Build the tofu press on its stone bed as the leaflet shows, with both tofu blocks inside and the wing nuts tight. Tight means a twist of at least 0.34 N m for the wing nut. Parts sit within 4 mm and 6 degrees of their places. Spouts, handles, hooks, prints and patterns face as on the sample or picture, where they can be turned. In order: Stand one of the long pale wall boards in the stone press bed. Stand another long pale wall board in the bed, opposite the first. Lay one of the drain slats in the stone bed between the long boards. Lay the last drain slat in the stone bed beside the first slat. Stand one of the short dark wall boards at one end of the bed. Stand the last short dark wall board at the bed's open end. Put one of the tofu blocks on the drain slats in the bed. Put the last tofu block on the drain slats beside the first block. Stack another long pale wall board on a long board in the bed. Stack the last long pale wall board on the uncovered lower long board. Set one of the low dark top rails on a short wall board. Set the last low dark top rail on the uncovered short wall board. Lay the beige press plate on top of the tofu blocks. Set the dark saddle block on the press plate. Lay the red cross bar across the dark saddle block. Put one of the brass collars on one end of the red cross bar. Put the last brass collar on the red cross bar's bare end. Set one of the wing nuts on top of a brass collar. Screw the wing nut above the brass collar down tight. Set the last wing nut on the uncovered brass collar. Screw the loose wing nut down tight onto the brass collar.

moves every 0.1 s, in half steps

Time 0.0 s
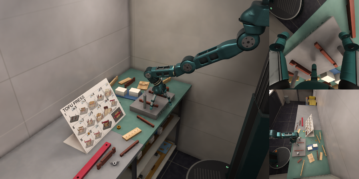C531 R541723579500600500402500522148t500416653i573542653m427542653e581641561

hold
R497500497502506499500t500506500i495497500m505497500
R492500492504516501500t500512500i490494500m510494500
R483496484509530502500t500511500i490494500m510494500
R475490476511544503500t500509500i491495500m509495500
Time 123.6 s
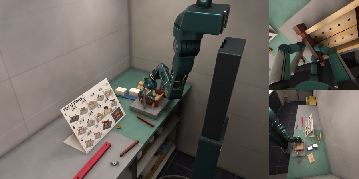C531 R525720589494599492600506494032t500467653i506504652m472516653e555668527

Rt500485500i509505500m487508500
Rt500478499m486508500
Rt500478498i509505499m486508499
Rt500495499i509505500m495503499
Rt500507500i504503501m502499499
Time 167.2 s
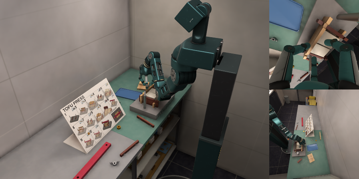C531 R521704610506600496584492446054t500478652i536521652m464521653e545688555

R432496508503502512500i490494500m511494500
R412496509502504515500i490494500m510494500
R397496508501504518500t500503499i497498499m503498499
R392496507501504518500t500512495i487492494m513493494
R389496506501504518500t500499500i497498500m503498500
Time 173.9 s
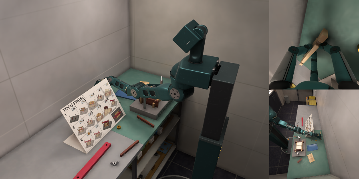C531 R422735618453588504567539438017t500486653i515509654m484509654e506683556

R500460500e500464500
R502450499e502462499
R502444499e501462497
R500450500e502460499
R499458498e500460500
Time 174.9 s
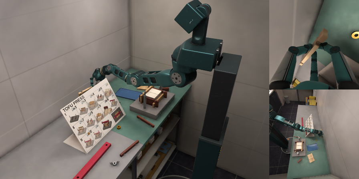C531 R422711618453588505567539438017t500486653i515509654m484509654e506662556

R500456500e500458500
R500456500e500458500
R500458500e500458500
R500460500e500460500
R500462500e500460500
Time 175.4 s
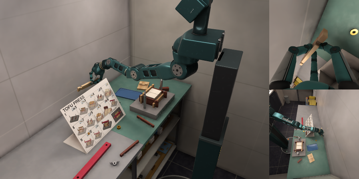C531 R422700618453588505567540438017t500486653i515509654m484509654e506651556

R502462499e500460500
R500456500e500456500
R500456500e500456500
R500460500e500456500
R502468499e498454501
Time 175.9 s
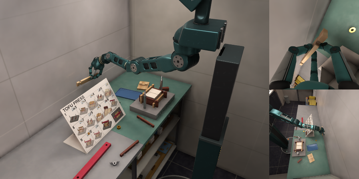C531 R422689618453588505567540438017t500486653i515509654m484509654e506639556

R500480500e498464501
R500492500e498484501
hold
hold
R517502501499498498500
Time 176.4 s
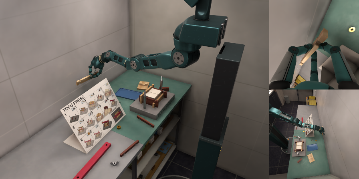C531 R422688618453588504568539438017t500486653i515509654m484509654e506635556

R540506504496496498500
R569512510492494495500
R591512511491494494500
R604514510491494494500
R609514506493494492500
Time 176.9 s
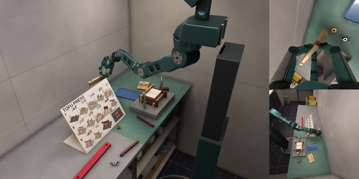C531 R444691620457590497572532439017t500486653i515509654m484509654e517647557

R607510503494494494500
R609510499496496493500
R609510499496498493500
R610510501496498493500
R609510502496498493500
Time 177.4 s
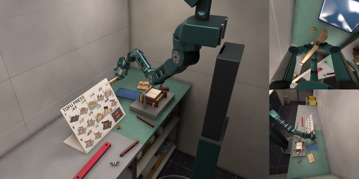C531 R473694620463592493576526440017t500486653i515509654m484509654e533659555

R609510499499500494500
R608510497499500494500
R607510496496500493500
R607510496496500493500
R609510495499500494500
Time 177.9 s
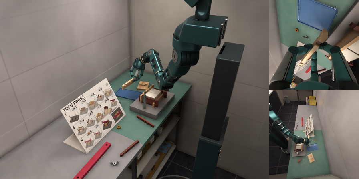C531 R502697619468594491577521440017t500486653i515509654m484509654e546666552

R609510490499500494500
R608512486496498493500
R605512481496498493500
R604512475496498493500
R603512466493496492500
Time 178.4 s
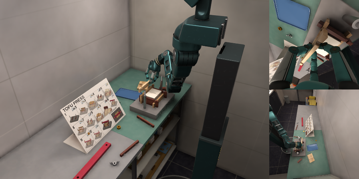C531 R531700614473596489579515440017t500486653i515509654m484509654e559670548

R598514462493494492500
R591514457494494494500
R579516457494494494500
R551520469495494496500
R523524484
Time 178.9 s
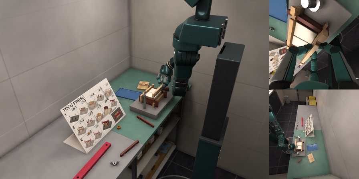C531 R551705604478596483582509444017t500486653i515509654m484509654e567673543

R506518494
R500506500499500498500
R498500501499500498500
hold
R500500500
R501506502
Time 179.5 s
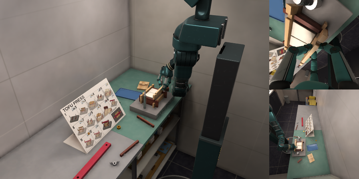C531 R551706603478596482582508444017t500486653i515509654m484509654e567673542

R499516503499500498500
R500518500
R499516498
R500516500
R500516500
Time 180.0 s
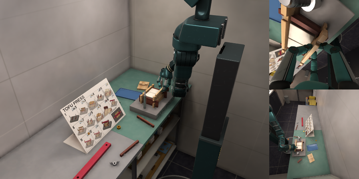C531 R551711604479596482582507444017t500486653i515509654m484509654e566674541

R500514500
R500512500
R500508500
hold
hold
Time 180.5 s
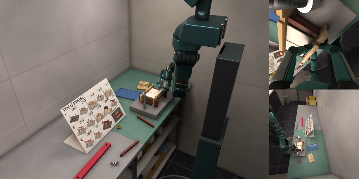C531 R551713604479596482582507444017t500486653i515509654m484509654e566674541

hold
Rt500487498i511506500m489507500
Rt500489497i510506499m491505499
Rt500489496i509505498m491505498
Rt500484499i506503500m495503500
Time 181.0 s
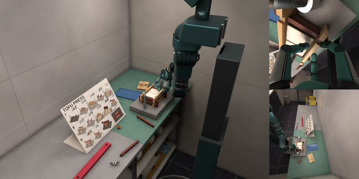C531 R551713604479596482582507444038t500474649i524514652m476514652e566674541

Rt500491502i501501500m499501500
Rt500496503i499499501m501500501
Rt500502502i498499500
Rm501499500
hold
hold
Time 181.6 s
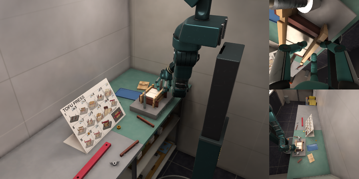C531 R551713604479596482582507444041t500468652i524514653m476514653e566674541

R499496498
R499492498
hold
hold
hold
Rt500515502i490494500m510494500
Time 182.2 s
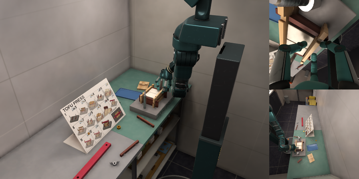C531 R551712603479596482582507444041t500468652i524514653m476514653e566674541

hold
R500498500t500516499
hold
Rt500508497i497498499m502499499
Rt500512496i495497498m504498498
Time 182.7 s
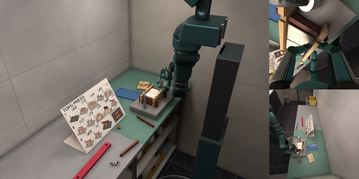C531 R551712603479596482582507444018t500484654i516509653m484509653e566674541

Rt500515494i493496497m505497497
Rt500517493i492495496m507496497
Rt500519491i491495495m508495496
R500500500t500520489i489494494m510494496
hold
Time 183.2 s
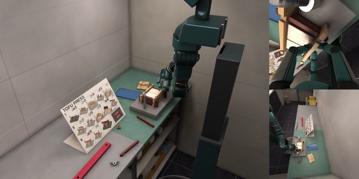C531 R551712604479596482582507444016t500486654i515509653m485509653e566674541

hold
R499500498
R498502497
R498506497
R499510498
R499508498
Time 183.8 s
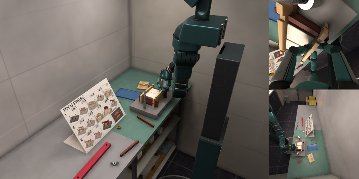C531 R551713603479596482582507444016t500486654i515509653m485509653e566674540

hold
R500500500
hold
Rt500489500i510506500m492504500
Rt500489496i509505498m490506499
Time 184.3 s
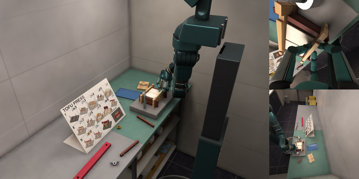C531 R551714603479596482582507444023t500482653i518510652m483510653e566674540

Rt500489496i509505498
Rt500484498i507504500m493504500
Rt500490501i502501501m498501500
Rt500496502m501500500
Rt500502502i498499501
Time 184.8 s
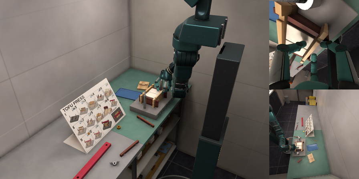C531 R551714603479596482582507444044t500467652i525514652m475514653e566674540

hold
hold
Rt500501500
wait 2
R500490500
R500478500
R500466500
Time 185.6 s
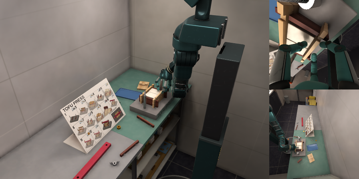C531 R551712603479596482582507444041t500469652i524514653m476514652e566674540

R500462500
R500468500
R500478500
R500488500
hold
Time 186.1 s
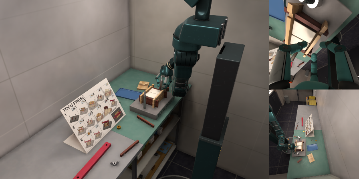C531 R551705603479596482582507444041t500469652i524514653m476514652e567673542

hold
hold
R488500488502496496500t500496500i507504500m494504500
R476500475506494491500t500491500i512507500m489507500
R456500459514490485500t500486500i515509500m485509500
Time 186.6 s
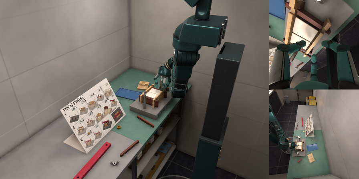C531 R547705600484597485584506446057t500462652i532518653m469518653e565675540

R440500443520486479500t500484500i516509500m484509500
R426500432522486475500t500483500i516509500m484509500
R422500426523488477500t500482500i516509500m484509500
R424502420526488477500t500482500i516509500m484509500
R429508417526488477500t500483500i516509500m484509500
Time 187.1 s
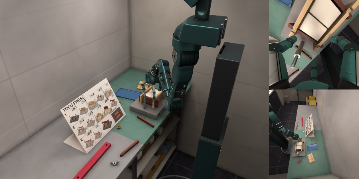C531 R529705581507600507590497457114t500434653i556532653m444532653e555683519

R441516414525490476500t500486500i516509499m484509499
R456526416524490474500t500485500i514508499m485508499
R478534422520488471500
R496540432518488472500t500494500
R509550445517488474500
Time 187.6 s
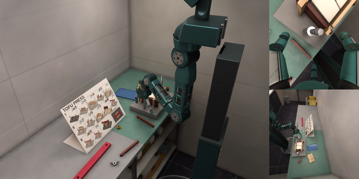C531 R522713562529591528592482465148t500416653i573542652m427542652e561685497

R515558458514488477500
R512552477508492486500
R504540491
R499524498500500500500
hold
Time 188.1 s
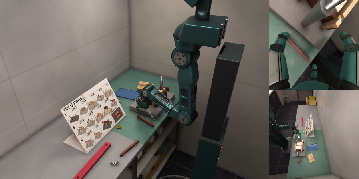C531 R524723557536587534591475468148t500416653i573542652m427542652e569684491

hold
hold
Rt500492496i506504497m493504497
Rt500480489i517510490m483510490
hold
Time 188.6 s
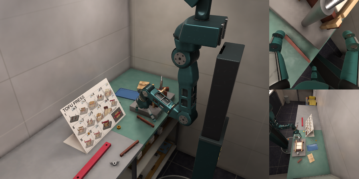C531 R524723557536587534591475468148t500402646i583548647m416549647e569684491

hold
hold
hold
hold
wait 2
R500516500502500499500
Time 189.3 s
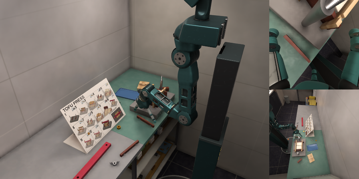C531 R524723557536587534591475468148t500396642i590552642m410552642e569684491

R500532500
R502542499
R502544499500498500500
R500538500
R500526500
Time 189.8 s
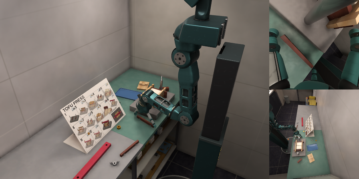C531 R524733557536586535591475468148t500396642i590552642m410552642e571684490

R500514500
hold
hold
hold
Rt500513507m512493507
Rt500514508
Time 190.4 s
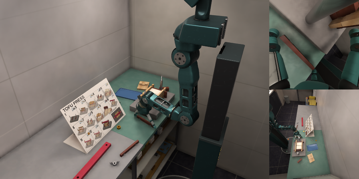C531 R524735557536587535591475468148t500399644i590552642m412551644e571684490

hold
Rt500510505m512493507
Rm517490509
hold
Rm516491509
Rm515491508
Rt500510505
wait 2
R501484502
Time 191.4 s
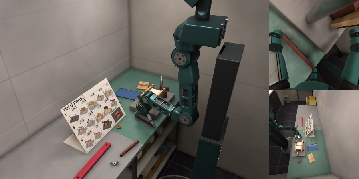C531 R524735557536587535591475468148t500403646i590552642m416548647e571684490

R501464502
R499444503
R496430505
R493414511501500502500
R489400521500500504500
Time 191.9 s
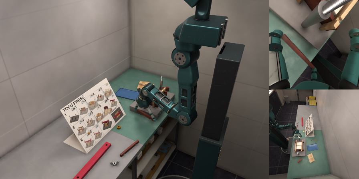C531 R524719559535587535592476468148t500403646i590552642m416548647e568684492

R487394529501498506500
R488394535502496508500
R494400544502494508500
R502404553504494507500
R512416565506492506500
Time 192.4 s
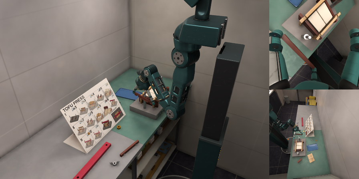C531 R522692569527588539595483472148t500403646i590552642m416548647e553685506

R522430578507492503500
R532454591504494500500
R538476598502494496500
R544496600500494496500
R547512598499494494500
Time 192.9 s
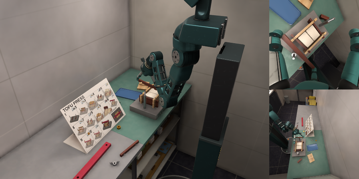C531 R530681593524587543596484478148t500403646i590552642m417548647e548680526

R549526597499494494500
R549534592497494495500
R551542588497492495500
R551548584498492492500
R547554574499490494500
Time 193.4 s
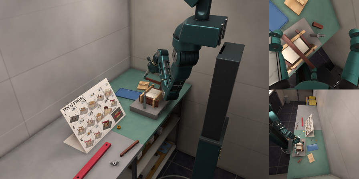C531 R544691617527587541596478485148t500403646i590552642m417548647e553676538

R540558562500490493500
R523552535
R507542512
R497524499
hold
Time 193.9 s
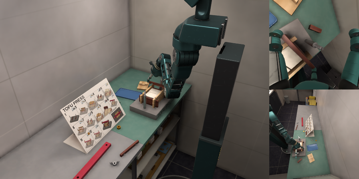C531 R550702626528586542596474489148t500403646i590552642m417548647e556675540

R499500498500498500500
hold
hold
R499508498502502499500
R499516498
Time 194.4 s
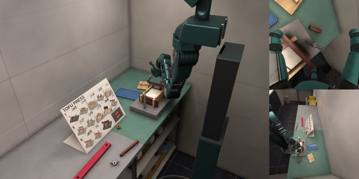C531 R550703626528586543596474489148t500403646i590552642m417548647e556675539

R499520498
R499518498
R500516500
R500514500
R500514500
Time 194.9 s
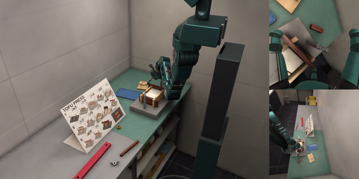C531 R549708626528586543596474489148t500403646i590552642m417548647e556676537

R499514498
hold
hold
R501500502
hold
